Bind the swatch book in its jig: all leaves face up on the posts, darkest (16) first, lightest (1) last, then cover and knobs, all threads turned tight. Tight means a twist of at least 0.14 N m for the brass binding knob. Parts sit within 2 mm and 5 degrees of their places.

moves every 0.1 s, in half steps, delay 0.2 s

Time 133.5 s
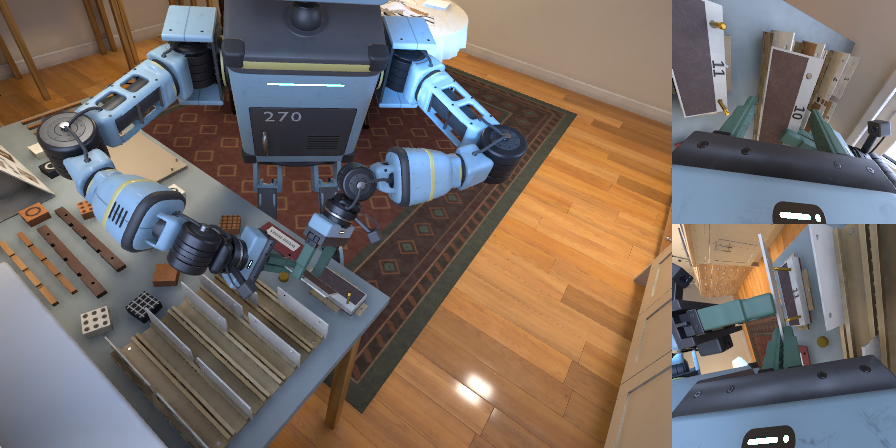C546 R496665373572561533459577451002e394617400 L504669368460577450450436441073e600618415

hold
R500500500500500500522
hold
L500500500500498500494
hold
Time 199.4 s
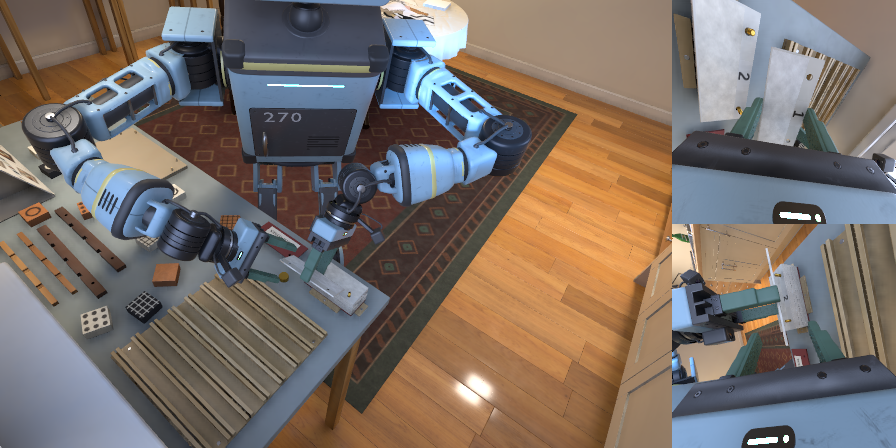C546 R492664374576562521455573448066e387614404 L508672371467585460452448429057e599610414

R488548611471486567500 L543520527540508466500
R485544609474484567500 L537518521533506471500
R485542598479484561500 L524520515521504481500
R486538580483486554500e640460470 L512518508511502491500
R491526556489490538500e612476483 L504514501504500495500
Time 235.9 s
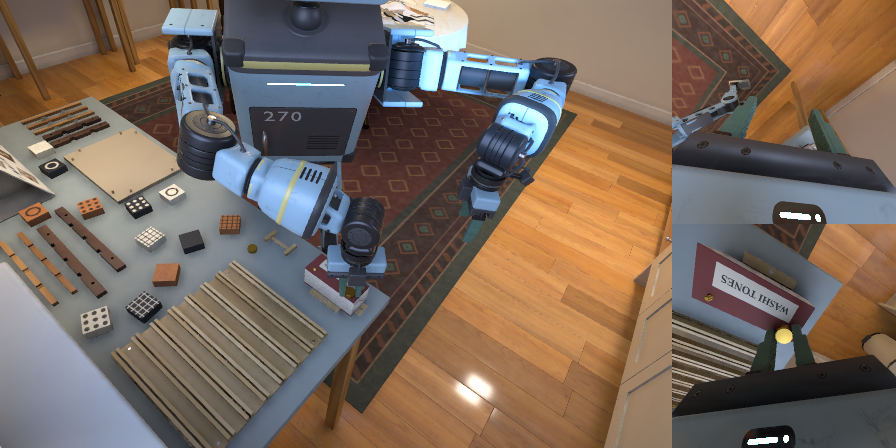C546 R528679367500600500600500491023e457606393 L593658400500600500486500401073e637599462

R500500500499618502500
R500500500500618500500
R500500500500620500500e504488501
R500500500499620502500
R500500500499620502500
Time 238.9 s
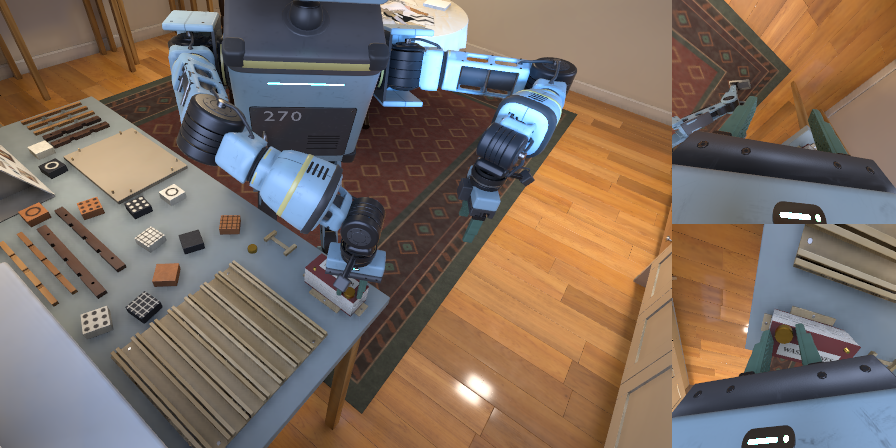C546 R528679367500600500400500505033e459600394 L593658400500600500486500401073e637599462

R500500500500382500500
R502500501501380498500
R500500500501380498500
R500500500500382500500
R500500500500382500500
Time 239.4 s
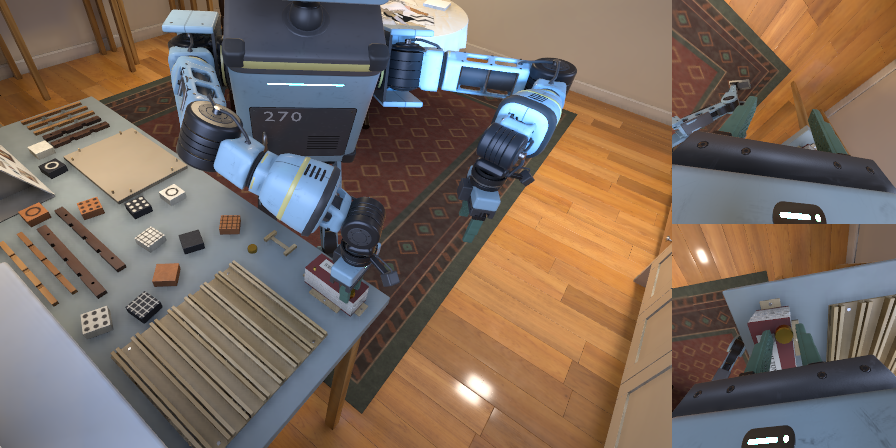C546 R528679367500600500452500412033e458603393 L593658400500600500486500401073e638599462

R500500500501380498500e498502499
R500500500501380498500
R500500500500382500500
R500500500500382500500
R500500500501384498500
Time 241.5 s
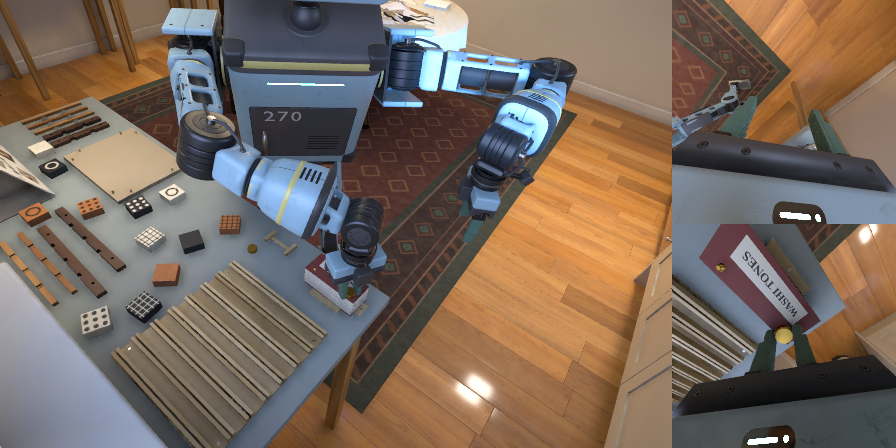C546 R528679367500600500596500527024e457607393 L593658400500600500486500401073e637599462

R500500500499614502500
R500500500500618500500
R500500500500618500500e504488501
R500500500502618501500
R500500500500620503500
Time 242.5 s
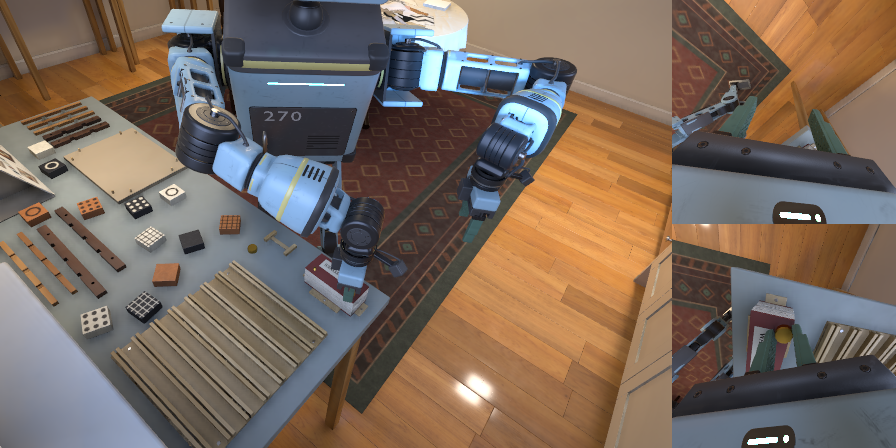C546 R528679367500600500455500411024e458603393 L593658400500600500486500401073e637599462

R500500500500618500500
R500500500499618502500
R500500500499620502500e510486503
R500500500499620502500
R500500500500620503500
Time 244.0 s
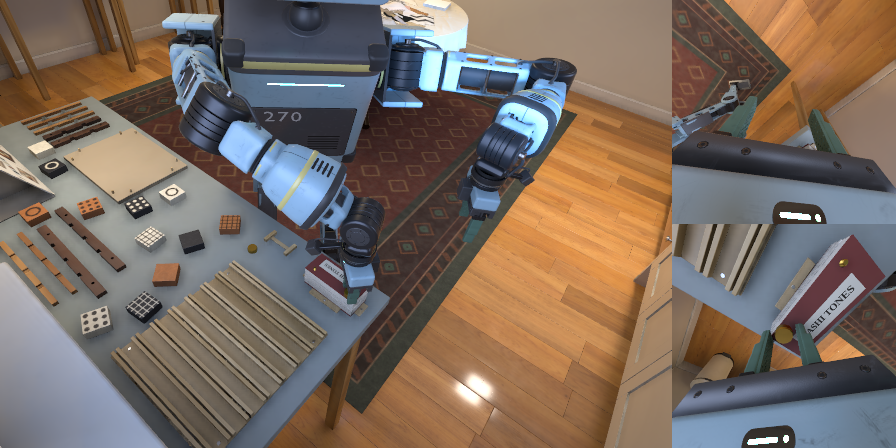C546 R528679367500600500483500599033e462595395 L592658400500600500486500401073e637599462

R500500500501380498500
R500500500501382498500
R500502500500382500500
R500500500500380500500
R500500500501380498500
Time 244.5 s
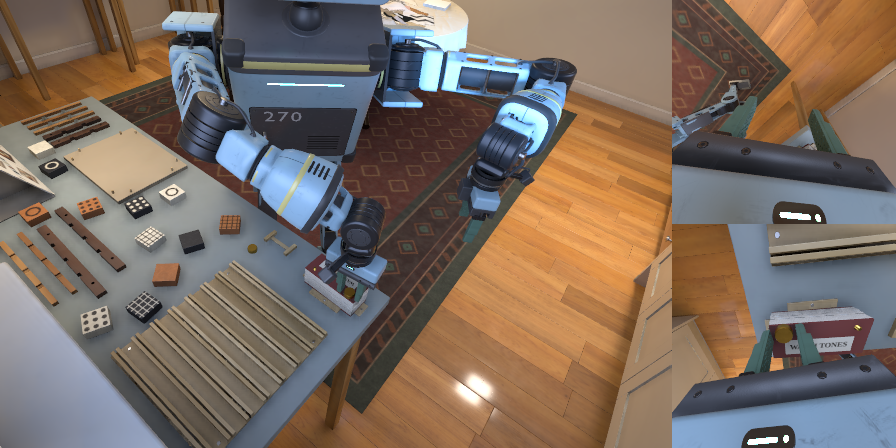C546 R528679367500600500409500542033e460599394 L593658400500600500486500401073e638599462

R500500500501382498500
R500500500501382498500e498506499
R500500500500382500500
R500500500500380500500
R500502500501380498500
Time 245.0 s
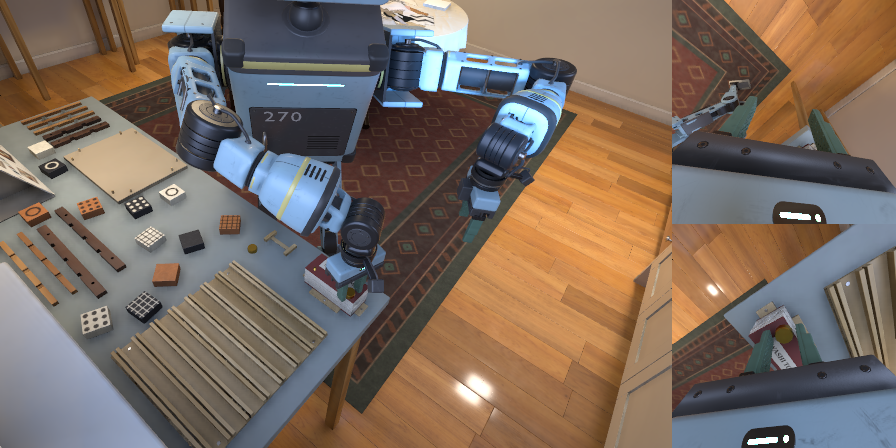C546 R528679367500600500423500437033e458602394 L593658400500600500486500401073e638599462

R500500500501380498500
R500500500501382498500
R500500500500382500500
R500500500500384500500
R500500500501386498500
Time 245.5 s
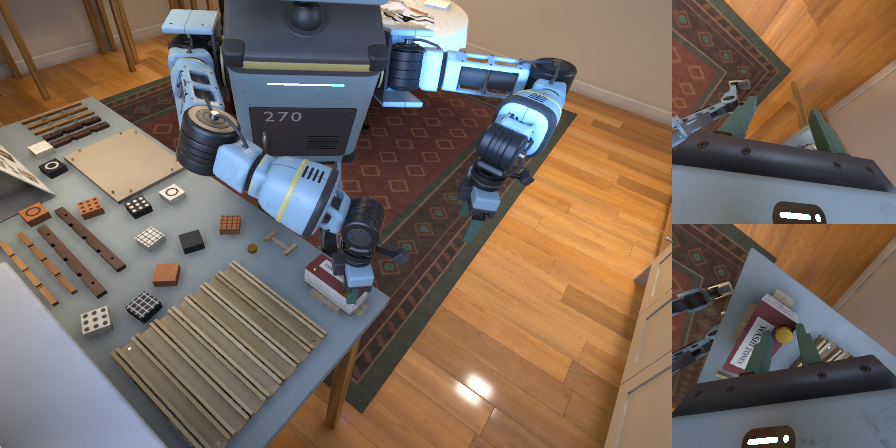C546 R528679367500600500534500406033e457606393 L593658400500600500486500401073e637599462

R500500500501386498500e501502498
R500500500500386500500
R502500501500386500500
R500500500501388498500
R498500499501386498500
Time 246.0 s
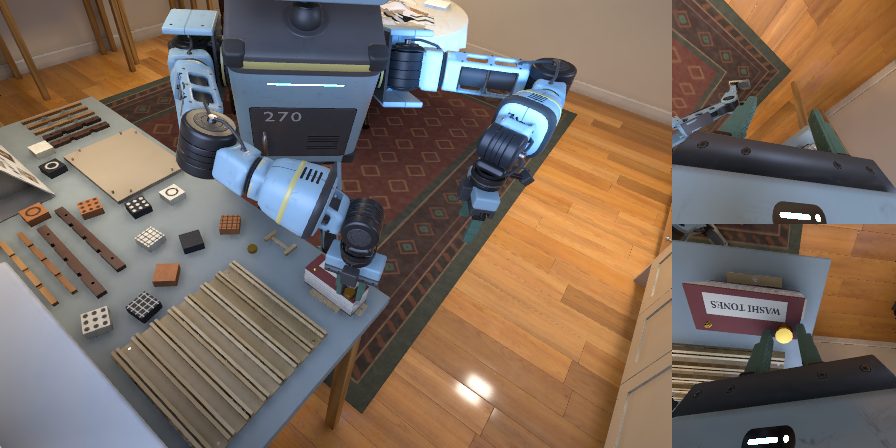C546 R528679367500600500597500475033e457606393 L592658400500600500486500401073e638599462

R500500500500386500500
R502500501500404500480
R502500501500448500500
hold
R500500500
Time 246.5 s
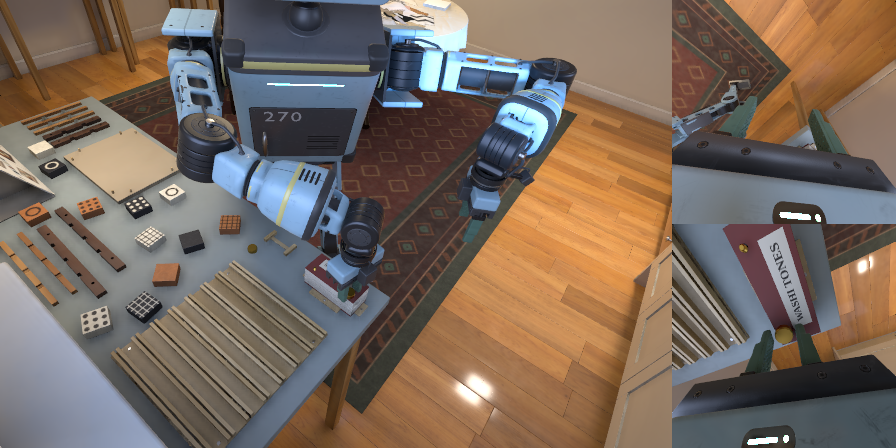C546 R528679367500600500572500570024e456608393 L593658400500600500486500401073e637599462

hold
hold
R500500500500548500500
R500500500500596500500e506492500
R500500500499614502500
R500500500499614502500
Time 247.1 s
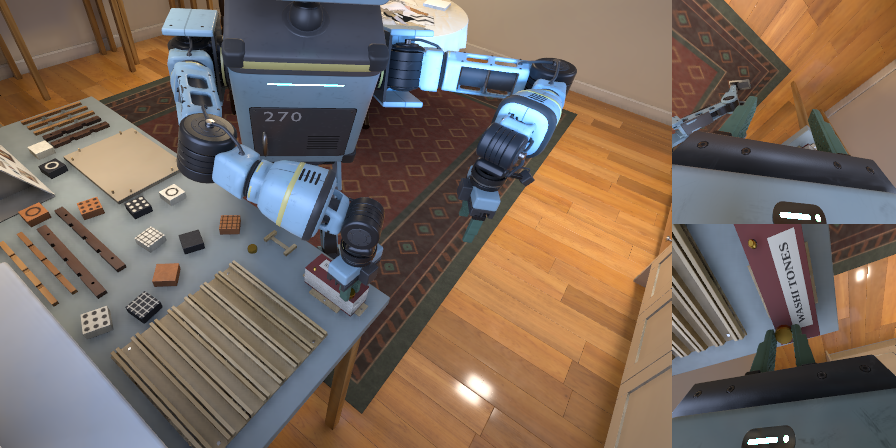C546 R528679367500600500577500564023e456608393 L593658400500600500486500401073e638599462

R500500500500614500500
R500502500500614500500
R500500500499612502500
R500500500500614503500e506488502
R500502500500614503500
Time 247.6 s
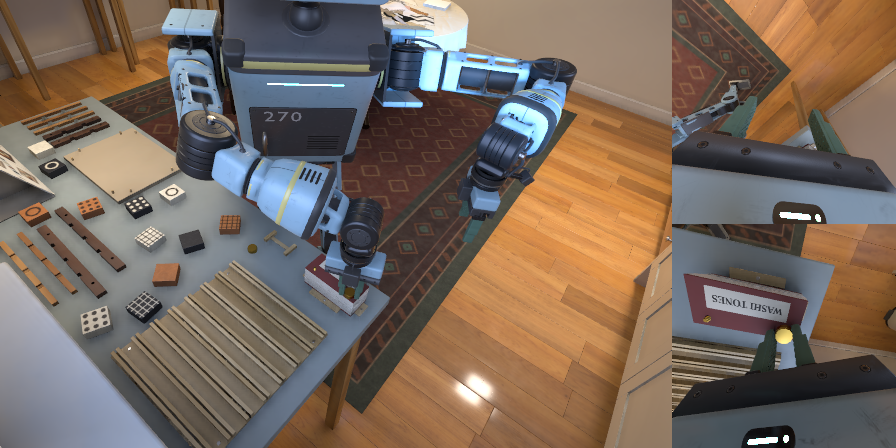C546 R528679367501600500593499464023e457607393 L593658400500600500486500401073e637599462

R500500500499614502500
R500500500500614500500
R500502500500614500500
R500500500500614500500
R500502500500614500500
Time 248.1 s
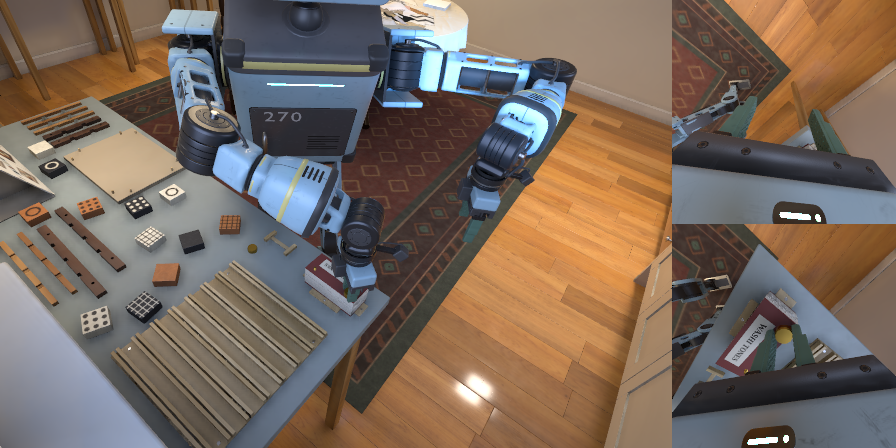C546 R528679367500600500513500401023e457605393 L593658400500600500486500401073e638599462

R500502500499614502500e507484504
R500502500499614502500
R500502500499614502500
R500502500499610502500
R500502500500584500500
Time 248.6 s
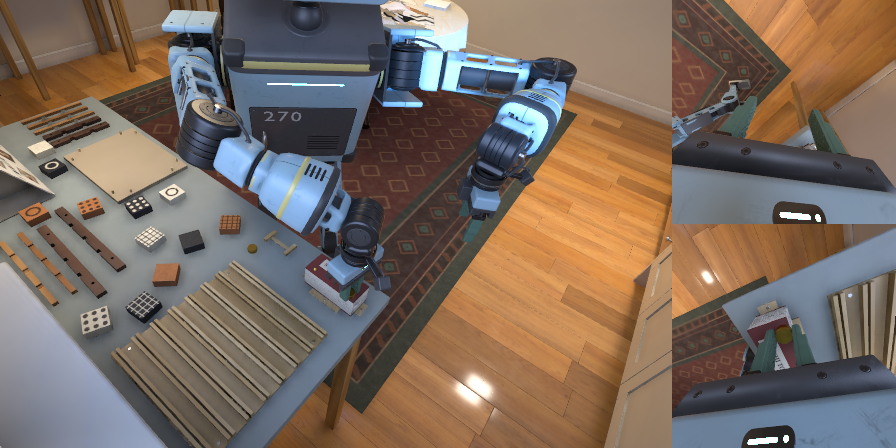C546 R528679367500600500419500441023e458602394 L593658400500600500486500401073e637599462

R500502500502556501500
R500500500500542503500
R500500500499540502500
R500502500499540502500
R500502500500540500500
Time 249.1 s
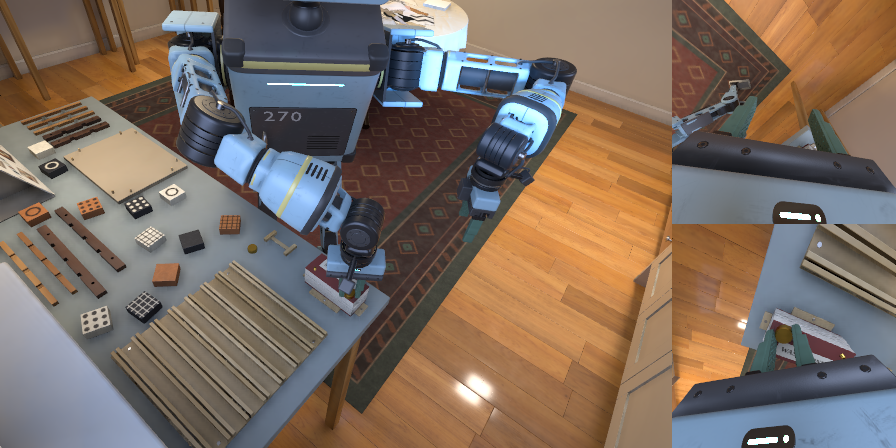C546 R528679367500600500400500509023e459600394 L593658400500600500486500401073e637599462

R500500500500540500500
R500500500500540503500
R500500500500538503500
R500500500500540500500
R500500500500540500500
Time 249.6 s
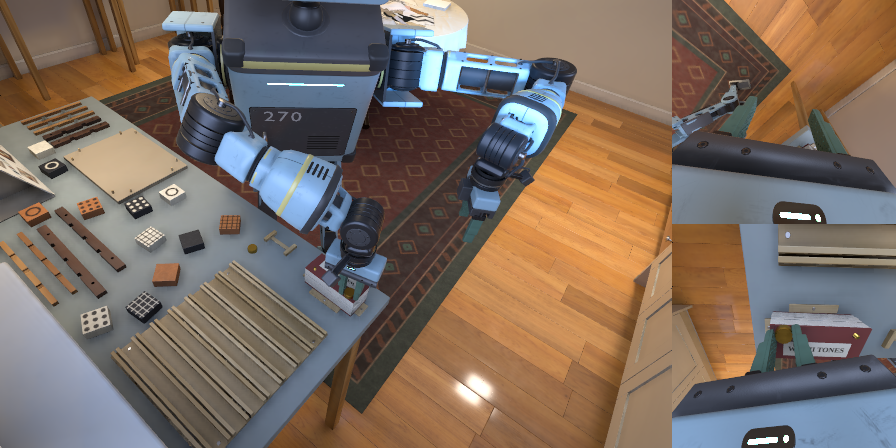C546 R528679367500600500411500545023e460599394 L593658400500600500486500401073e637599462

R500500500500538500500
R500500500500530500500
R500500500500520500500
R500500500500514500500
R500500500500496500500
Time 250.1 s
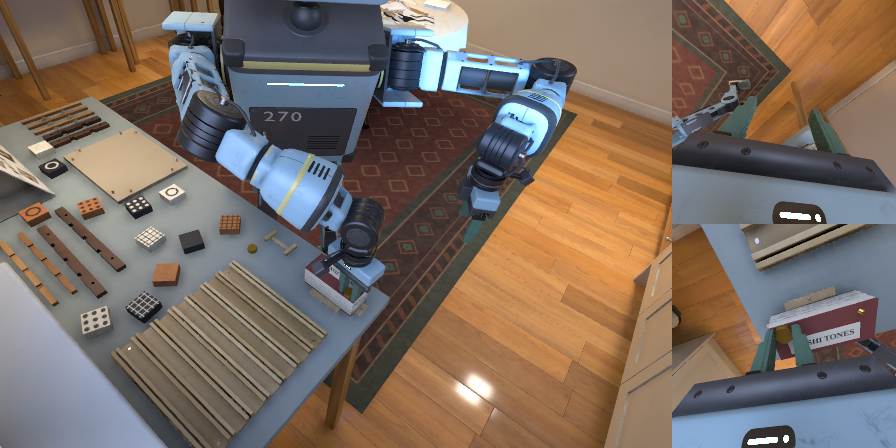C546 R528680367500600500431500572023e460598394 L593658400500600500486500401073e637599462

hold
hold
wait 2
R498500499500502500500
R498500499500508500500
R500500500500518500500
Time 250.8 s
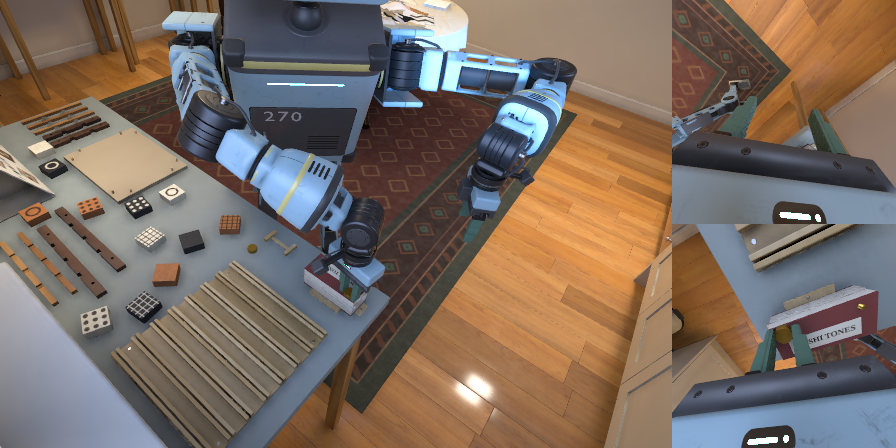C546 R528680367500600500432500573023e460598394 L593658400500600500486500401073e638599462

R500500500500526500500
R500500500500526500500
R500500500500520500500
R500500500500514500500
R500500500500508500517
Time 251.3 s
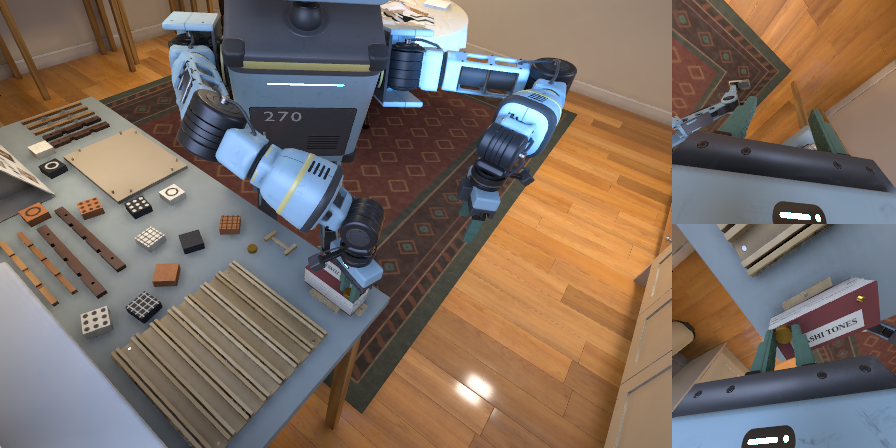C546 R528680367500600500444500583023e460598394 L593658400500600500486500401073e637599462

hold
R500500500500504500500
hold
hold
R500494500
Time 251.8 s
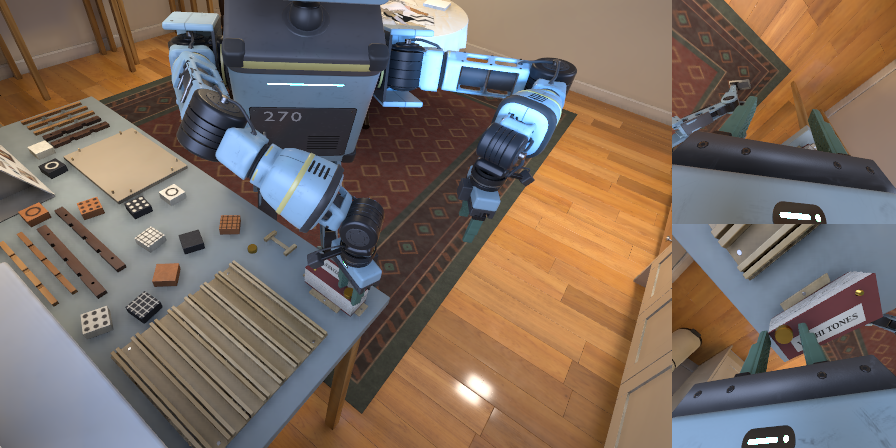C546 R527679367500600500449500586040e460598395 L593658400500600500486500401073e637599462

R499486502500498500500
R495476503500490500500
R487472510500478500500
R469474518500452500500
R454480529500426500500
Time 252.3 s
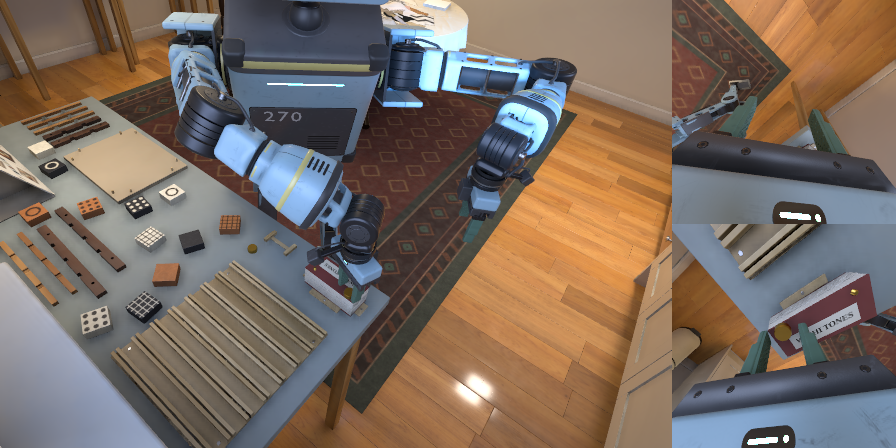C546 R527677368500600500447500585040e459596394 L593658400500600500486500401073e637599462

R442488534500412500500
R438494539502404501495
R435498542502400501500
R432500545500398500500e429486497
R431500543501398498500e426488500
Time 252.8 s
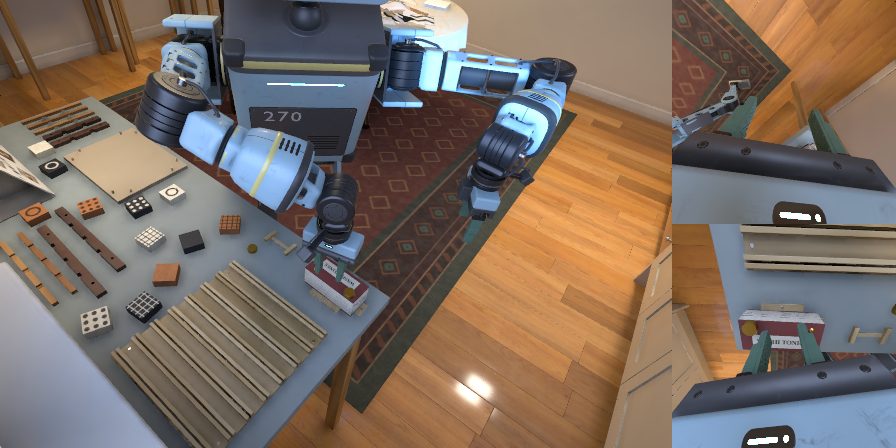C546 R514672375500600499405500532035e444590392 L592658400500600500486500401073e637599462

R431500543502398501500e429492502
R428502544502398501500e432496505
R429504542502398501500
R430514545502400501500
R430522545500400500500
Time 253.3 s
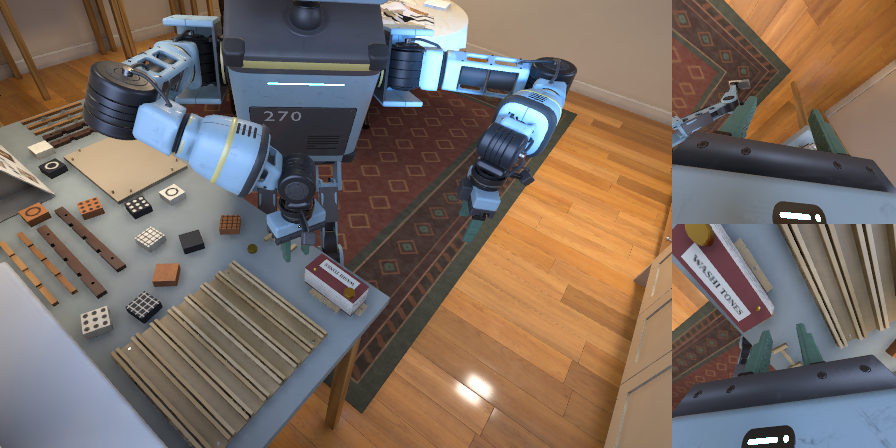C546 R496672387500600499420500440035e424587392 L593658400500600500486500401073e637599462

R428532546501398498500e436510513
R428540546503400500500e446512514
R431538543502408501500e450514515
R440534538500420500500e456516515
R459524526500446500500e470510511
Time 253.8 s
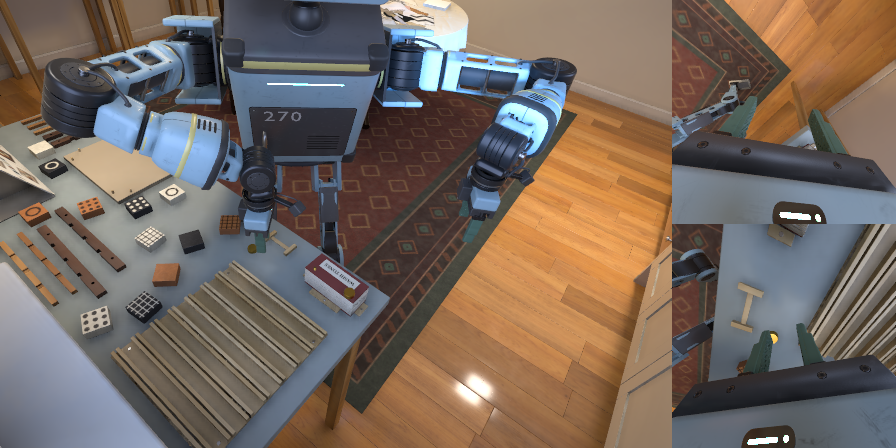C546 R476679400501600500502500400035e407590395 L593658400500600500486500401073e637599462

R477514514500472500500e485502505
R492502503500488500500e495500503
Re497502500
R501498498
hold
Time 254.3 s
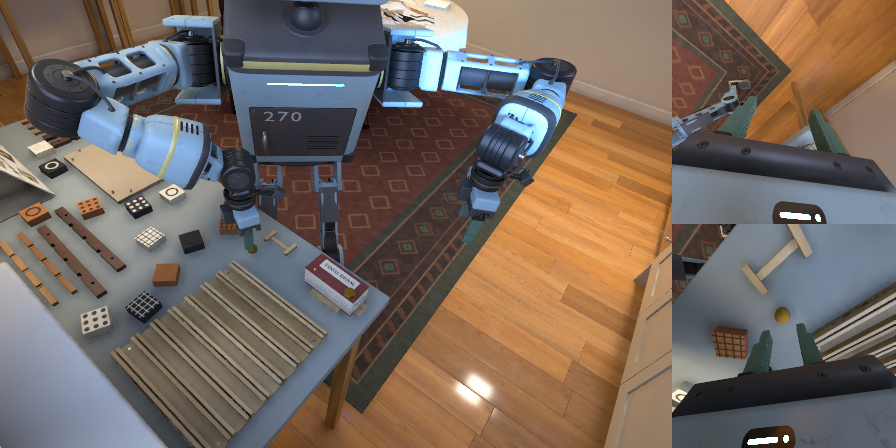C546 R466685406500600500545500411035e399592398 L593659400500600500486500401073e637599462

hold
hold
hold
R504500501
R510502503
R513506506
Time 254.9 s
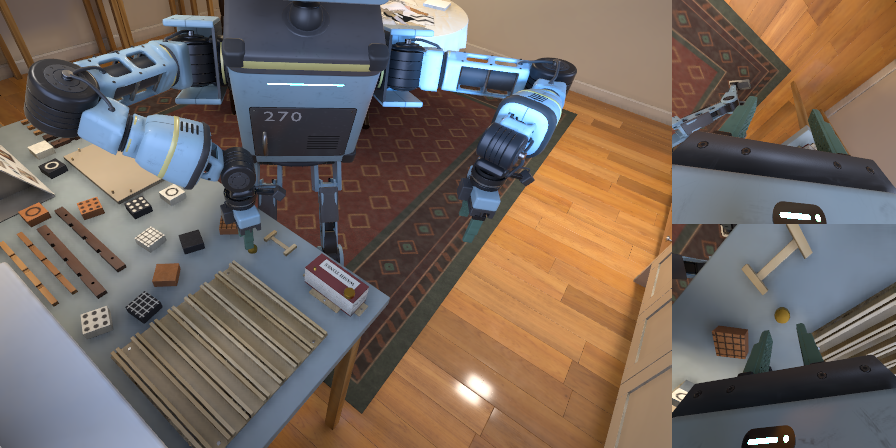C546 R467685406500600500545500411035e400592397 L593658400500600500486500401073e637599462

R513514506
R509528505
R505538504
R502534501
R500524500
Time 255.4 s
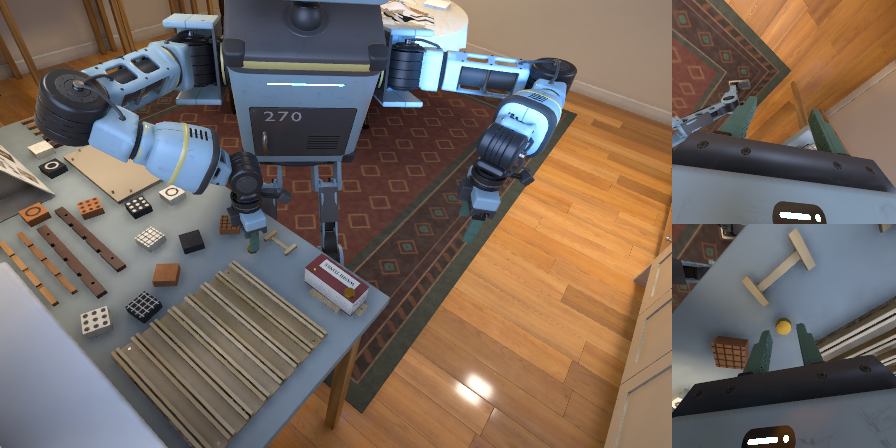C546 R469689407500600500545500411035e403594396 L593658400500600500486500401073e637599462

R500512500
R500504500500500500478
hold
hold
hold
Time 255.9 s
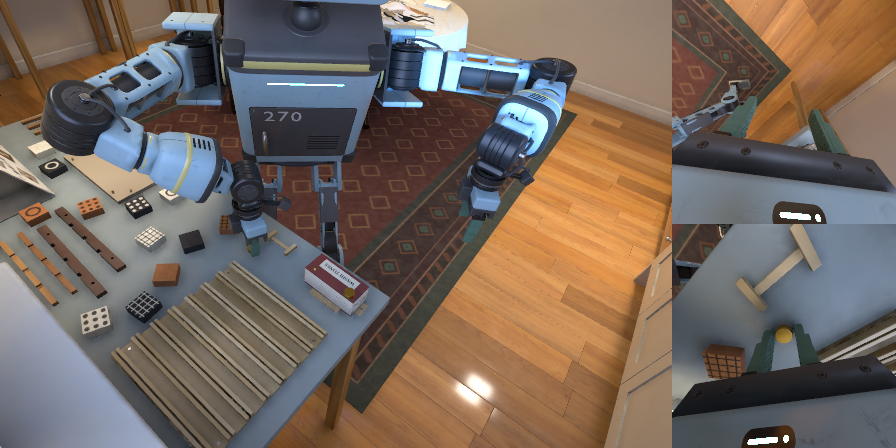C546 R469694407500600500545500411024e404599395 L593658400500600500486500401073e637599462

hold
R500492500
R501480498500498500500
R507462495500490500500e503466503
R516448490500478500500
R534438479500454500500
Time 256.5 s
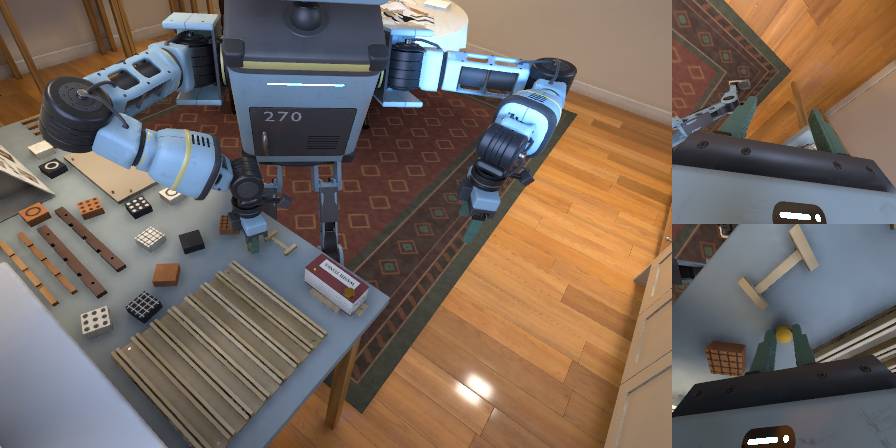C546 R469691407500600500546500411024e404597395 L593658400500600500486500401073e637599462

R550436466500428500500
R562442458502412501500
R569450457500404500500e552478492
R572466454500398500500e554492489
R573480452500398500500e561508487
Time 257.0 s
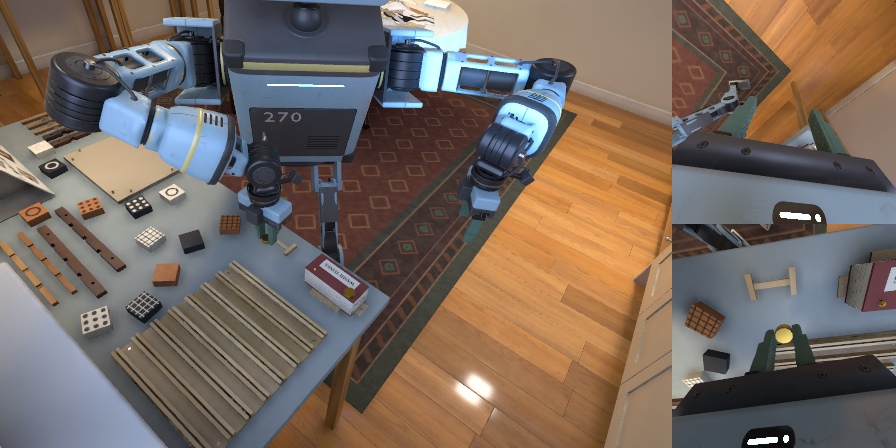C546 R482675399500600500588500453024e411586395 L593658400500600500486500401073e638599462

R575494453501400498500e564520487
R575498453501400498500e564520490
R570502455498406499500
R565506458498412499500
R549504468498434499500
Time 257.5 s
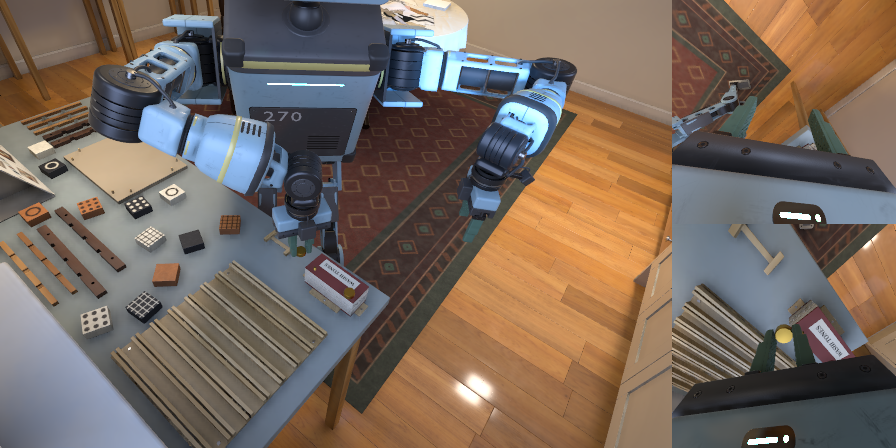C546 R502671386500600501590500544024e428588391 L593658400500600500486500401073e637599462

R530502481498460499500
R513500490500480500500
R504500495500494500500
hold
hold
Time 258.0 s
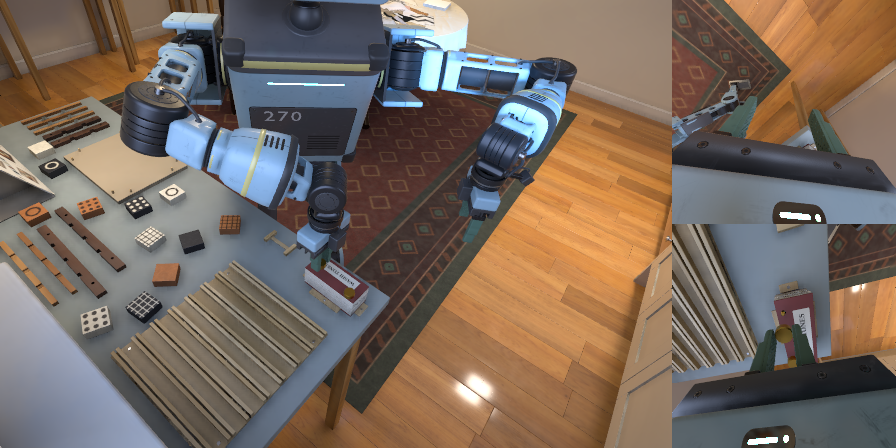C546 R511671380500600500563500578024e438594390 L593658400500600500486500401073e637599462

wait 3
R495504506
R491510511
R487518512
R485524514
R491524511
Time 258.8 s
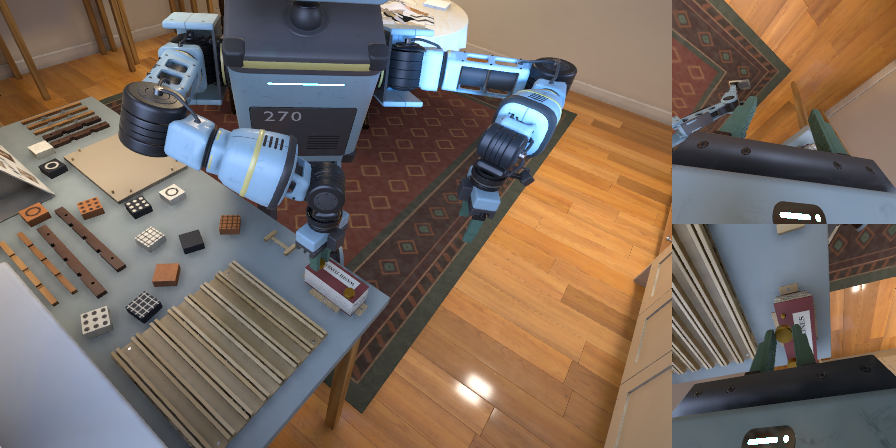C546 R511672381500600500563500578024e437594390 L593658400500600500486500401073e637599462

R496520505
R497514503
R499510502
hold
hold
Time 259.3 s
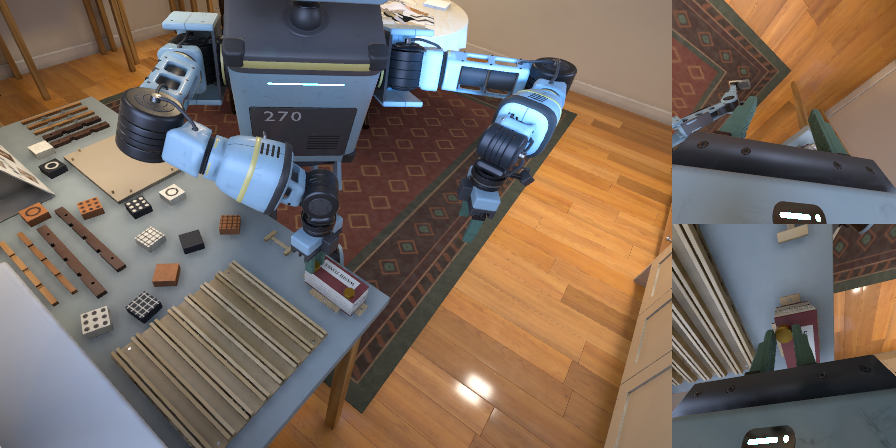C546 R508678383500600500563500577024e436597390 L593658400500600500486500401073e637599462

hold
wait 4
R500502500500548500500e504492501
R500502500500594500500
R500502500500612500500
R500502500500614500500e504490501
